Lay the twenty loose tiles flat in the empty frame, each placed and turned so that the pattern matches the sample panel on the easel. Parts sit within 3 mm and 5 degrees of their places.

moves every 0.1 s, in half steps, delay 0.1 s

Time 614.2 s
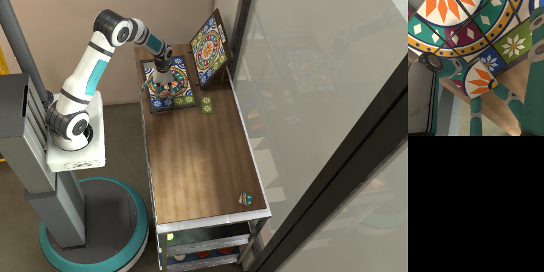C557 R482865547503599487519487403055t500465646i599468640m521529646r479529646l401467639e442727497

R487518621500494498500
R488522603500494500500
R490522579500496500500
R494518547
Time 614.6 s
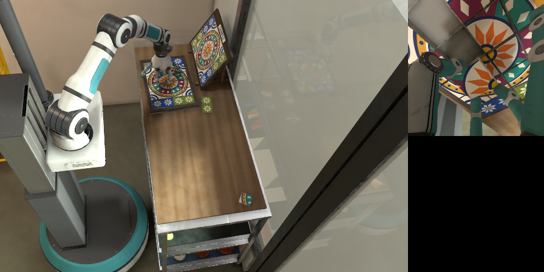C557 R480869573504599486523485404055t500465646i599468640m521529646r479529646l401467639e441743510

R498512522
R498504506
hold
hold
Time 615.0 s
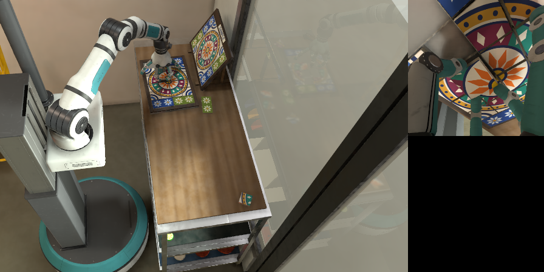C557 R479872580504599486524485404055t500465646i599468640m521529646r479529646l401467639e440750514

hold
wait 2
R500496496
hold
hold
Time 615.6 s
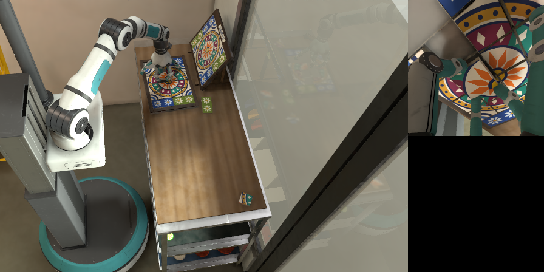C557 R479872579504599486524485404055t500465646i599468640m521529646r479529646l401467639e440749514

hold
R498506496500500498500
R498514496t500503499r500498500
R498516498t500501500m500499500r500499500
R498510500t500499500m500501500r500501500
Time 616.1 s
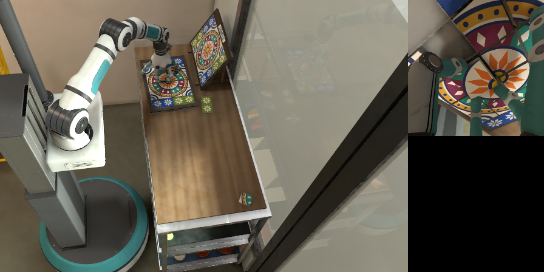C557 R479875579505599486524485404055t500465646i599468640m521529646r479529647l401467639e440751515

R498504498m501501500
Rt500499500m501501500r499501500
Rt500499500m501501500
Rt500496500i504499497m502502500r498502500l495499497
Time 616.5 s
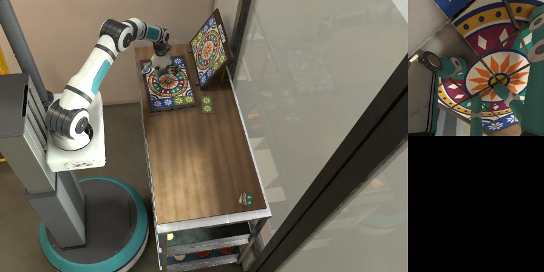C557 R479876580505599486524485404058t500464646i599468640m522530647r479530647l401467639e441751515

Ri509497494r498502500l492498495
Ri510497492l491498494
Ri508497493r499501500l492497493
Ri504499496l494498495
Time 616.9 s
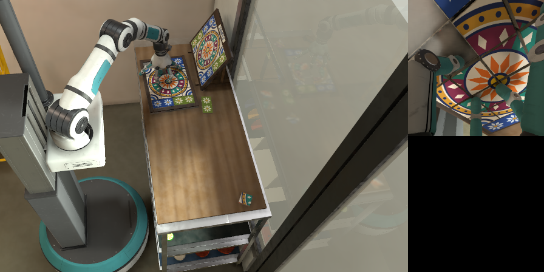C557 R479876580505599486524485404063t500460646i608465634m523532647r477532647l392465633e441751515

hold
R498486498i505498495l497499498
R500474494500498500500
R509466481500496500500
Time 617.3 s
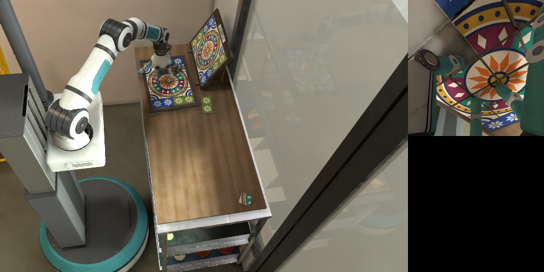C557 R479873579505599486524485404064t500460646i608465633m523532647r477532647l387463629e440750514

R521464462502494500500
R537468437502490500500
R550472414502486500500i502500498l499500499
R560478397502484502500
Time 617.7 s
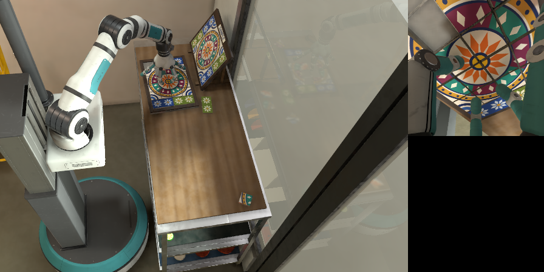C557 R485868570505599487530486406064t500460646i608464633m523532647r477532647l388463630e442743510

R564480389502482502500i505499496
R566484387502480500500
R566484387502480500500l498499498
R568486387502482502500
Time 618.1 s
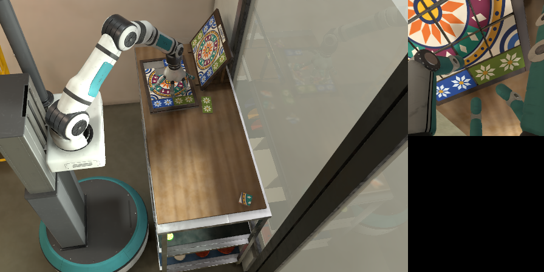C557 R501864544506599491544489411064t500460646i611464631m523532647r477532647l389464631e450730494

R568486387500482502500
R566488387500480502500i502499498l499500499
R566490387502480500500
R568492387502482500500
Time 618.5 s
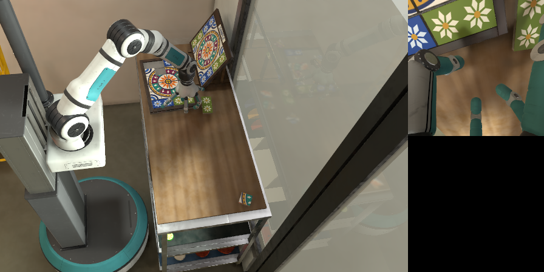C557 R516862520506600493557491418064t500460646i612463630m523532647r477532647l388464630e457725481

R568494387500482502500
R568496387500480502500
R567498385502480502500l498499498
R565498385502482500500
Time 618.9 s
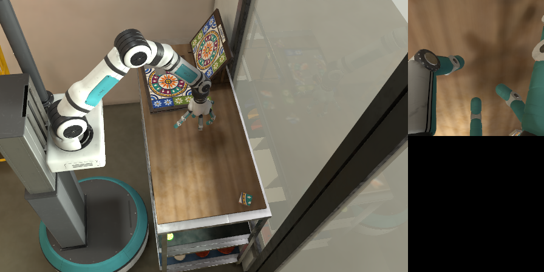C557 R531861496505600495568493427064t500460646i613463629m523532647r477532647l389464631e464725469

R568498387502482500500
R566500389500480502500
R568504387500480502500
R568506387500480502500
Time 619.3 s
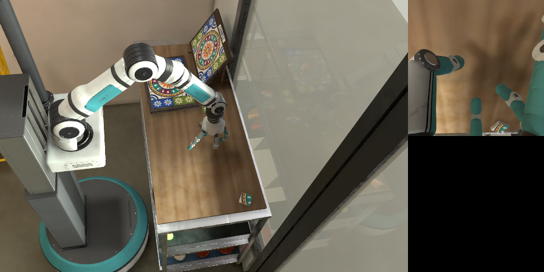C557 R546862473504600497578495438064t500460646i613463629m523532647r477532647l387463629e472728457

R567506385500482502500
R566508387500482502500
R566510387502480502500
R566510387502480500500
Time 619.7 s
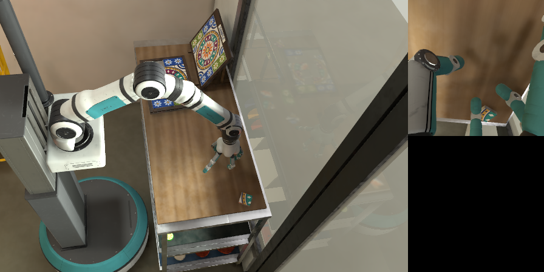C557 R561864449502600499586498449064t500460646i613463629m523532647r477532647l387463629e480737445

R568512387500482500500
R566516389500482502500
R562522393500482502500
R553526410500484500500
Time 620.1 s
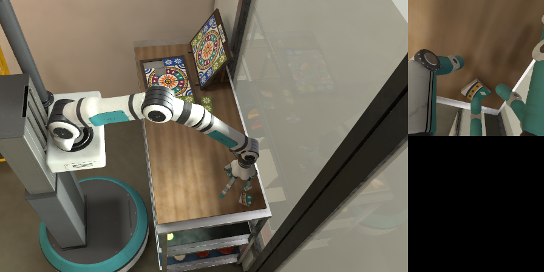C557 R573867428500600500592500460064t500460646i613463629m523532647r477532647l387463629e485748436

R541526431500488500500
R525522458
R510516479498496498500
R502508494498498498500
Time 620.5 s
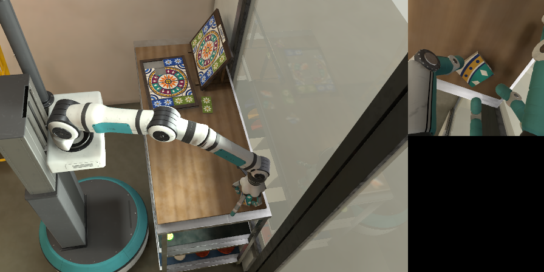C557 R582873415500600500595500468064t500460646i613463629m523532647r477532647l387463629e490766428

hold
hold
R498498500
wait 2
R498498502
hold
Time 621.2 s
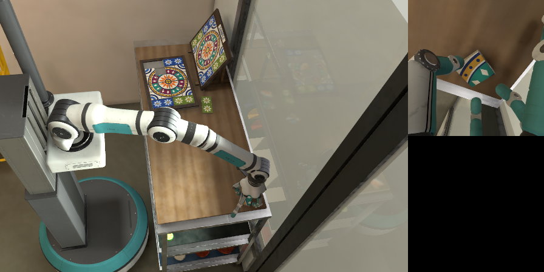C557 R582873415500600500595500468064t500460646i613463629m523532647r477532647l387463629e490766428

hold
hold
R496518500
R496536500t500501500m499499500r501498500
R496536500t500505500m497496500r503496500
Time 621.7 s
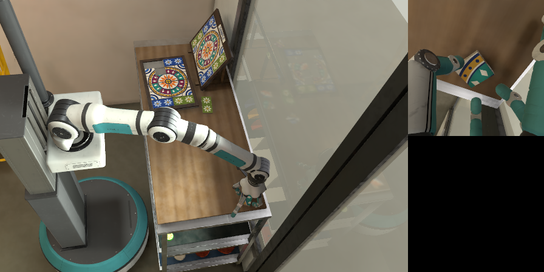C557 R581876415500600500595500468064t500460646i613463629m523532647r477532647l387463629e491769428

R500520498r503496500
R498508498t500505500m497496500r503496500
Rt500501499i499500501m499499499r501498499l501500501
Rt500503499i497501503m499498499r501498499l503501503
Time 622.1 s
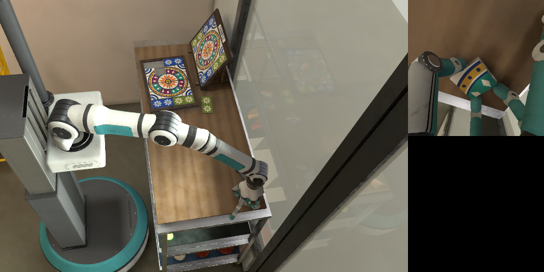C557 R582880415500600500595500468055t500464647i613463629m521529647r480529647l387463629e491771428

Ri495502504l505502505
R498496500t500505499i495502505m498497499r502497499l505502505
R498478500i496501503l504502504
R496460504t500504499i494502504l503501503
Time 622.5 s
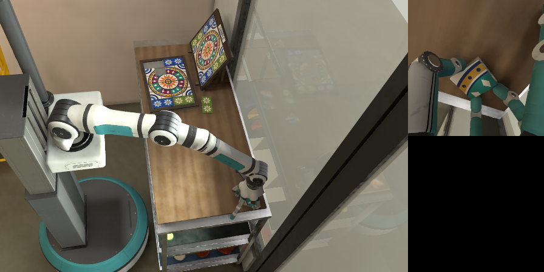C557 R582880415500600500595500468054t500465646i608465633m520528646r480528646l392465634e491770428

R487446517500502500500i496501503
R477446536500506500500i495502504
R463452561500510500500
R448464584500512498500
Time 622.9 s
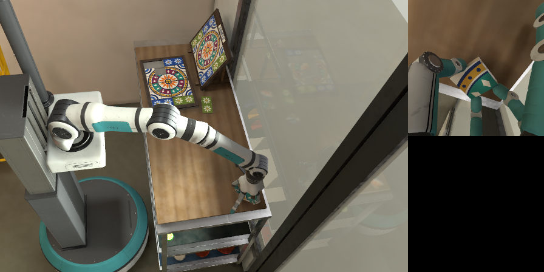C557 R579870420501600500594499465054t500465646i603467638m520528646r480528646l395466637e488756432

R440474601500516498500
R434480609500518498500
R432484611498518498500
R432484611498518498500
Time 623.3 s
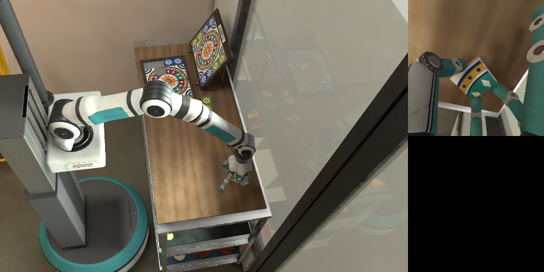C557 R566865441503600499589497454054t500465646i601467639m520528646r480528646l396466637e481739443

R432486611500518500500
R434486611500518500500
R434488611500518498500
R432488611500518498500
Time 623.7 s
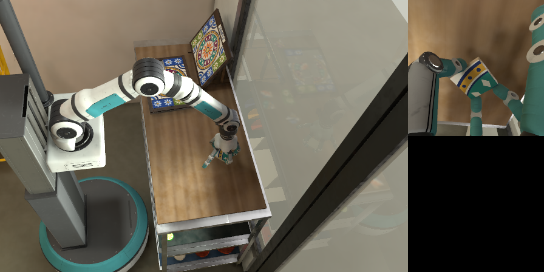C557 R553863462503600497583496444054t500465646i601467639m520528646r480528646l396466637e476732452

R432490610500518498500
R432492610500518500500
R434494611500516500500
R434496611500516498500m499497500r501496500
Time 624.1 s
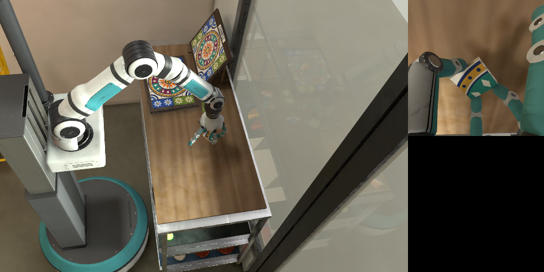C557 R537861489504600496573494432054t500465646i601467639m520528646r480528646l396466637e466726467

R432498610500518498500
R432498610498518498500
R432500610498518500500
R432500611500518500500
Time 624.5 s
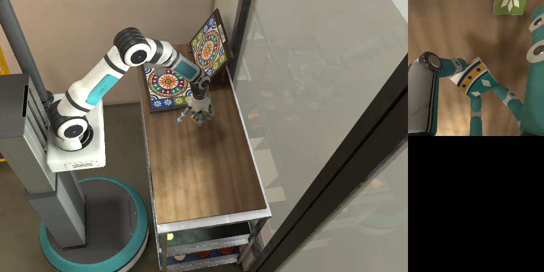C557 R525861511506600493565491424054t500465647i601467639m520528647r480528647l396466637e461725476

R434502611500518498500
R434504609500518498500
R434506609500518500500
R432506610498518500500
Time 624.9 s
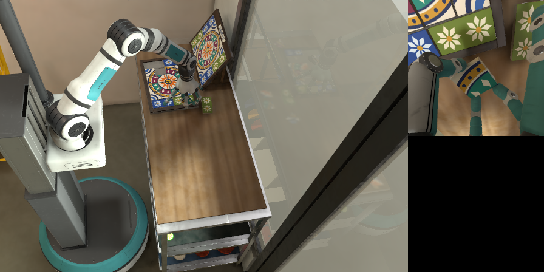C557 R508862537506599491552490415054t500465647i601467639m520528647r480528647l396466637e453730492

R432508610498518498500
R434510609500518498500
R434510609500518500500
R434510609500518500500
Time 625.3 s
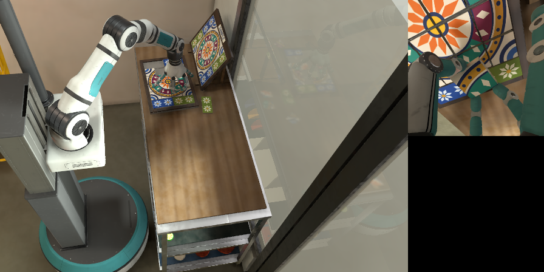C557 R494865561505599489540488409054t500465647i601467639m520528647r480528647l396466637e446739505

R434514609498518498500m500496499r501496498
R436518605498516498500
R445522588500514500500
R459522567502510500500
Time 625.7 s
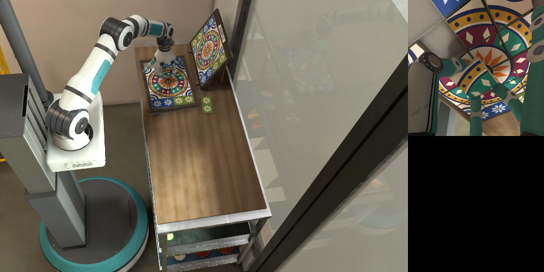C557 R480868585504599486528485405054t500465647i601467639m521528647r480527646l396466637e440753516

R475518538502506500500
R487512517500504500500
R494504506
R498500500502500500500
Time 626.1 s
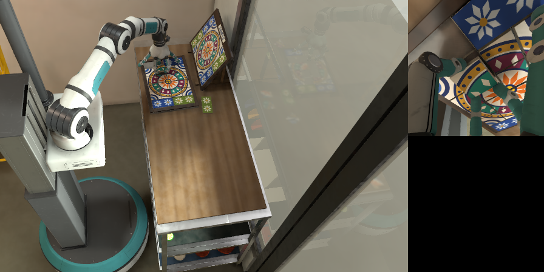C557 R476872592504599485524485404054t500465647i601467639m521527647r480527646l396466637e438760519

hold
hold
hold
R498498498
